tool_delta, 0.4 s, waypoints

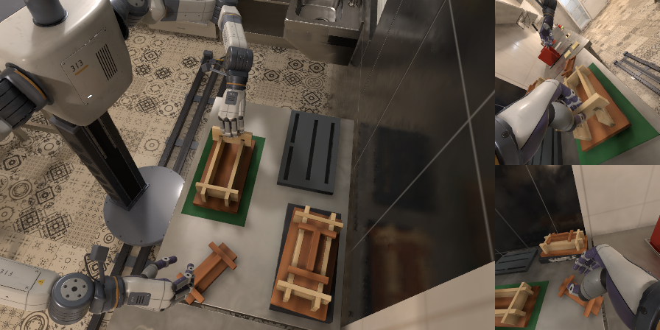R -145 751 198, 37 64 67, 88 0 -48, 27, tips 15 25 124, 21 68 125, 4 68 125, -12 68 121, -28 70 109. L -52 844 648, 5 98 -20, 27 18 95, 7, tips 16 -35 124, 21 -57 125, 4 -57 125, -12 -56 122, -27 -54 109. Base. Camera 945, 1 85 53, 100 -1 0

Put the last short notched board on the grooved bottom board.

R500500500500500500501t500500500i500500500m500500500l500500500 L502503507500500500493t501483494i499511496m500504498r500501499l500499500 B500500500
